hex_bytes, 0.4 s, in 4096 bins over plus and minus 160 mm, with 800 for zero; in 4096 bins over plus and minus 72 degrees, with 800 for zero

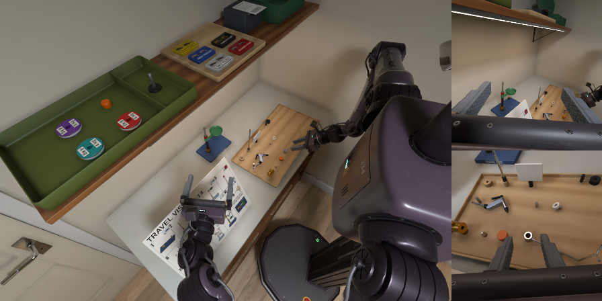R 317 904 668, -71 67 21, 36 8 93, 42. L -72 567 297, 12 8 99, 99 -3 -12, 110. Base. Camera 988, -4 81 58, 100 5 0

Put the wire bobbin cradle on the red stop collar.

76981AA027F47DF8159DC800800800800800800000800800800
